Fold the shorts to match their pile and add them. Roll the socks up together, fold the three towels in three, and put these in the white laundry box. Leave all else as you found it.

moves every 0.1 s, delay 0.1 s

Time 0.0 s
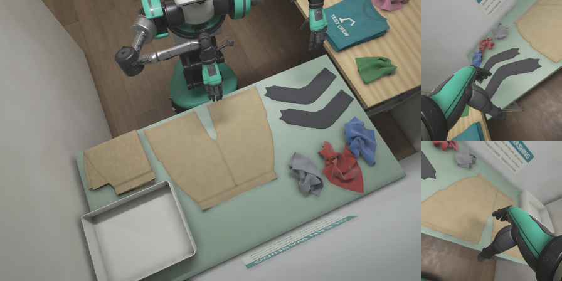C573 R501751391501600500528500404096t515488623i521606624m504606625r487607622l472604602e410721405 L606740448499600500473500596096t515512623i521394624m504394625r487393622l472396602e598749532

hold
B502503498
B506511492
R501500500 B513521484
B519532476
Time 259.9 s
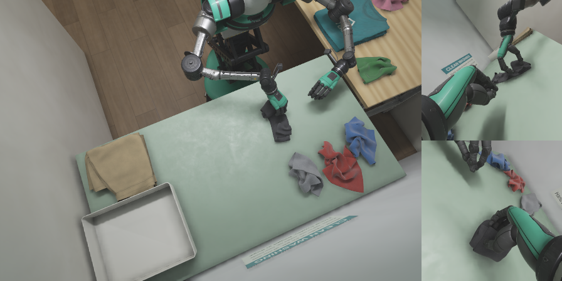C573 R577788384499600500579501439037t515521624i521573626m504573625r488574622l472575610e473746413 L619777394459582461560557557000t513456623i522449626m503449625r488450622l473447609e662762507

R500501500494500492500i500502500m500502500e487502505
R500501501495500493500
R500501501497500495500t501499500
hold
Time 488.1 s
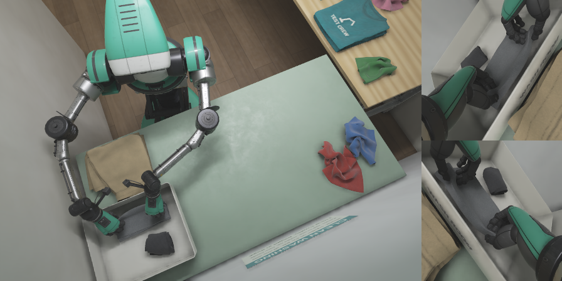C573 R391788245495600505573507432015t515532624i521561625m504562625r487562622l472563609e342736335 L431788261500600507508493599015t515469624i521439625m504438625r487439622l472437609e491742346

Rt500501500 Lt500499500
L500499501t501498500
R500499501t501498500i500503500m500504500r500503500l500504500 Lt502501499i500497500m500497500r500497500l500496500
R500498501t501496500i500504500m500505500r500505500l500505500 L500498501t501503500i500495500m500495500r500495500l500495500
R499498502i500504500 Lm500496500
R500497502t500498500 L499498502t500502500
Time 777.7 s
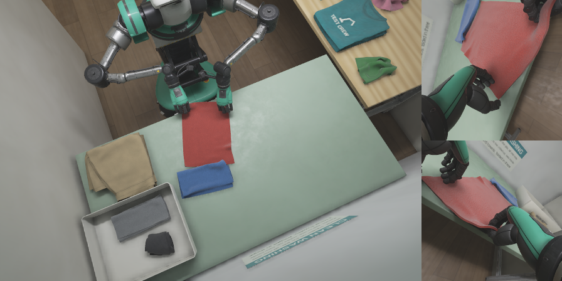C573 R462791382509597479539477411000t517547620i521560626m504558624r487553622l473555609e362752407 L512790389524596516514480597044t515483624i521424625m504424625r487423621l472421609e560733469

R492499502506497503500m501492497 L491500509500498500500
R492499502506497503500 L491500508500498500500
R492500502506497503500 L492500508500498500500
R492500502506497503500t502523487i500479491 L492500508500498500500
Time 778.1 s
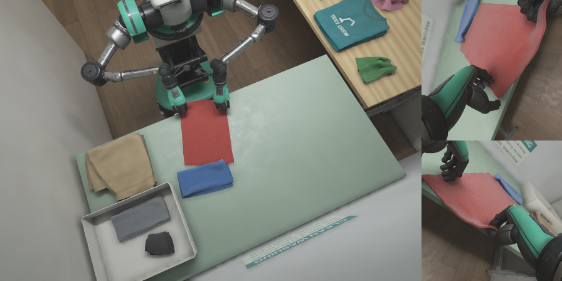C573 R459791383506599488544486411000t517547621i520559626m504557624r487553622l473555609e359750408 L508790393524596517511480597044t515483624i521424625m504424625r487423621l472421609e560733469

R492499502506497503500l500499500 L492500508500498500500
R492499502506497503500 L491500509500498500500
R492500502506497503500 L491500509501498500500
R492500502506497503500 L491500508501498500500i501501500
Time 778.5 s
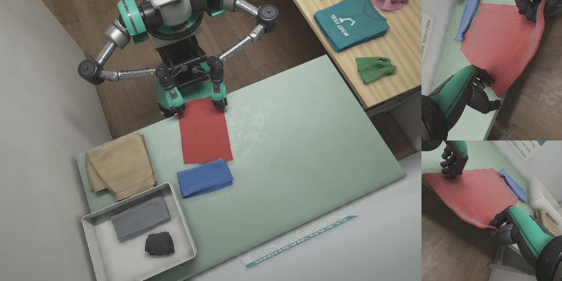C573 R455791384502600496548496412000t517547621i519559626m504557624r487553622l473554609e356748410 L504790396523596517508481598044t515483624i521424625m504424625r487423621l472421609e560734469

R492499502506497503500 L491500508500498500500
R493499502506497504500r500499500 L491500508500498500500
R493499502506497503500 L492500508500498500500
L496500505
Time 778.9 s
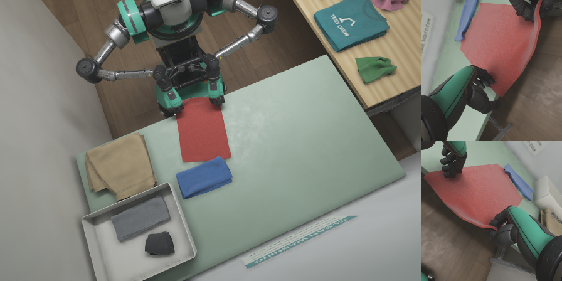C573 R452791385498600504551504414000t517547621i519559626m504557624r487553622l473554609e355747411 L501790399523596518506480598044t515483624i522424625m504424625r487423621l472421609e559734468

R498500501 Li499500500
R499500501500500501500 L500500501
hold
Li500499500
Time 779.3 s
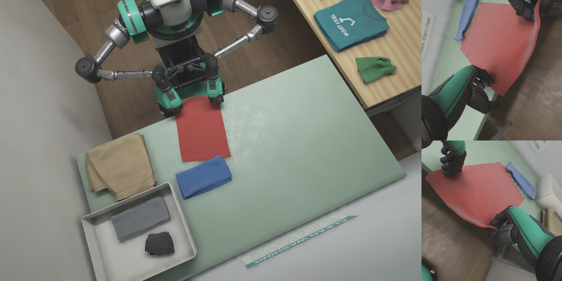C573 R451791386496600507552508415000t517547621i519559626m504557624r487552622l473554609e354747411 L500790400523596518505480598044t515483624i521424625m504424625r487423621l472421609e559734467

L500499500t500503500i500497500m500497500r500497500l500498500
L499498501496500502500t500504500i500495500m500496500r500496500l500496500e504498506
L498497502491499505500i500494500
L498497504489499506500
L498498504489500506500i500499500
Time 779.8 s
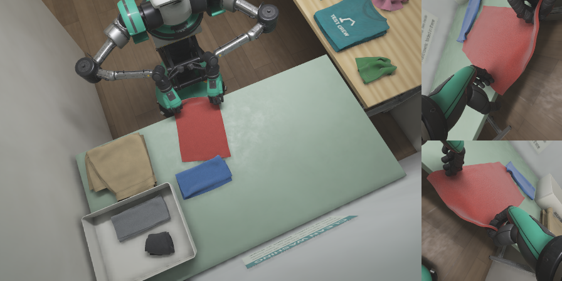C573 R451791386496600507552508415000t517547621i519559626m504557624r487552622l473554609e354746411 L499790400520597513505486599051t515486624i521419625m504420625r487420621l472417609e560733470

L497498503489500507500i500501500
L497499502488500507500t500503500i500499500m500497500r500497500l500498500
L497500502487500505500t500504500i500497500m500496500r500495500l501498500
L496501503486500504500l501498500
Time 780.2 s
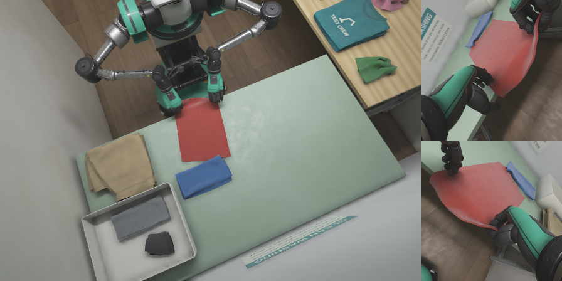C573 R451791386495600507552508415000t517547621i519559626m504557624r487552622l473554609e354746411 L498789401511599497505503600053t515487624i521418625m504419625r487419621l472416609e565736477

L495502503485500504500m500498500l500498500
L495503503484501504500
L494504502484501504500e505513513
L494505502485501504500e504514511
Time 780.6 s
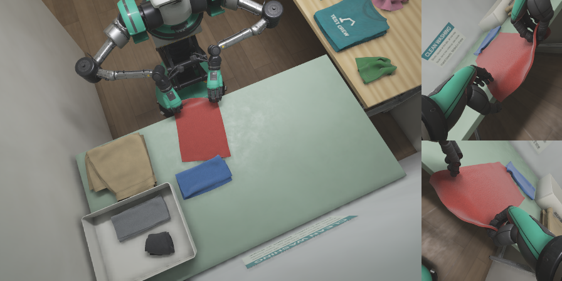C573 R451791386496600507552508415000t517547621i519559626m504557624r487552622l473554609e354746411 L496790401506597475505524597060t515490624i521415625m504416625r487415621l473413609e567742483

L494506502485501504500e503516511
L494508502485501504500
L493508501484501503500
L494509501485501503500
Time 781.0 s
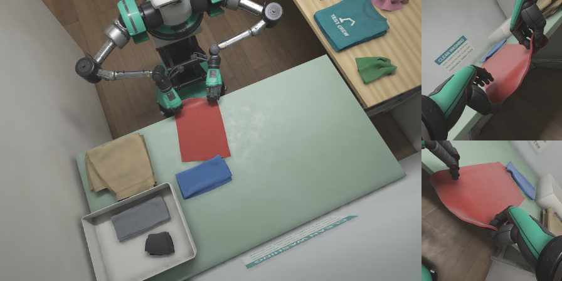C573 R451791386496600507552508415000t517547621i519559626m504557624r487552622l473554609e354746411 L493792401500589455505545589060t515490624i521415625m504416625r487415621l472413609e569748487

L496506500490500502500
hold
hold
hold
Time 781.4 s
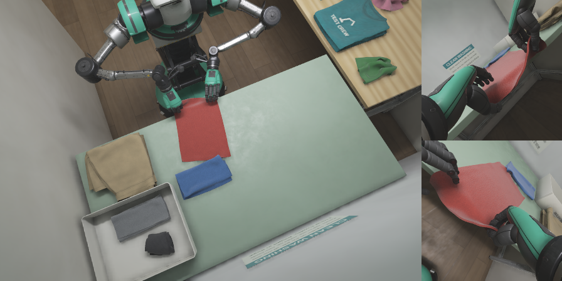C573 R451791386495600507552508415000t517547621i519559626m504557624r487552622l473554609e354746411 L491795400498582443504557582060t515490624i521415625m504416625r487415621l472413609e568754489

L499500500499500500500t500502500i500498500m500498500r500498500
L498502499498500500500t500503500l500497500
L498503498497500501500t501504500i500497500m500497500r500497500
L498503498497500501500l500498500
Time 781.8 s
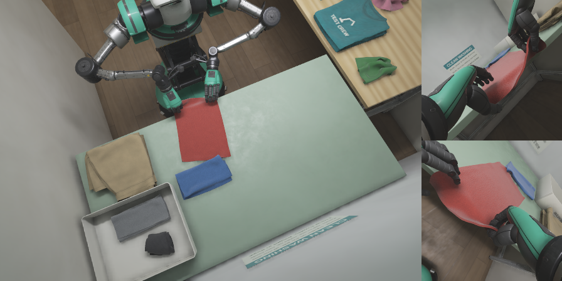C573 R451791386495600507552508415000t517547621i519559626m504557624r487552622l473554609e354746411 L491795400498581442504558581063t514492624i521414625m504414625r487413621l472411609e568755489

L498502498497500500500t500503500i500497500m500496500r500497500l500498499
L498502498497500500500t500502500m500498500
L499502498497500500500t500504500i500496500m500496500r501496500l500496499
L498503498497500500500t500503500i500498500m500498500r501498500
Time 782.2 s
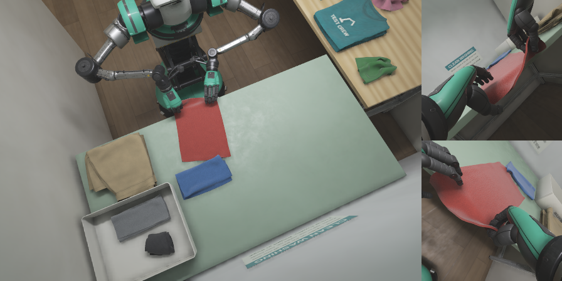C573 R451791386495600507552508415000t517547621i519559626m504557624r487552622l473554609e354746411 L490796399497579438503562578070t515496624i521411625m504411625r487410621l473411609e567757489

L498503498497500500500t500504500i500496500m500496500r500496500l500494498
L498503498
L500501495499500500500i500498500
L502500493499500500500
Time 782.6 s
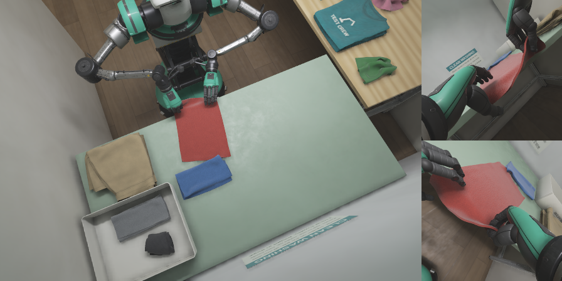C573 R451791386495600507552508415000t517547621i519559626m504557624r487552622l473554609e354746411 L490798398497577436504564576078t515500624i521406625m504406625r487406621l473405607e566759488

L503499491
L503500492e500496496
L503500491
L503499492
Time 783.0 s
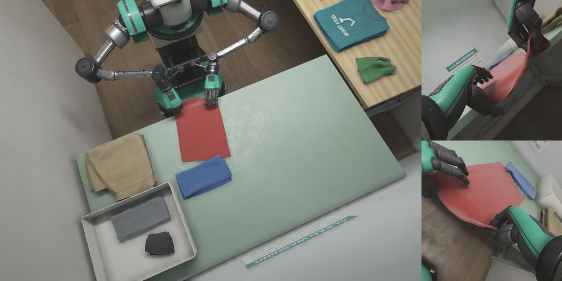C573 R451791386495600507552508415000t517547621i519559626m504557624r487552622l473554609e354746411 L491798394497576435504565576079t515500624i521406625m504406625r487406621l473405607e566759487

L502499492
L502499492t500497500i500502500m500502500r500503500l500501501
L502499495501500500500t500493501i500503501r500506500l500504502
L502498499502500500500t500498500i500502500r500502500l500502501
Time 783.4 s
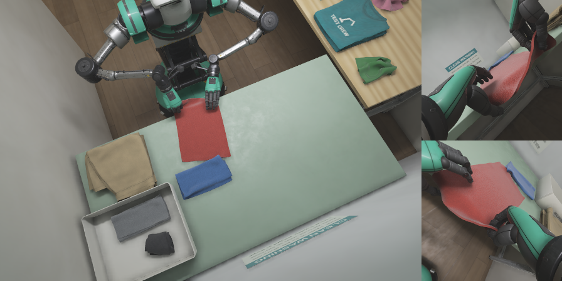C573 R451791386495600507552508415000t517547621i519559626m504557624r487552622l473554609e354747411 L492797391497576435504565576078t515500624i521407625m504407625r487406621l473406607e565758485

L501497501503500500500t500497500i500501500r500504500l500504501
L501496502503500500500t500487500i500506500m500503500
L501496502503500500500t500497500i500502500m500505500
L501497501503500500500t500499500i500503500m500505500r500503500l500502500
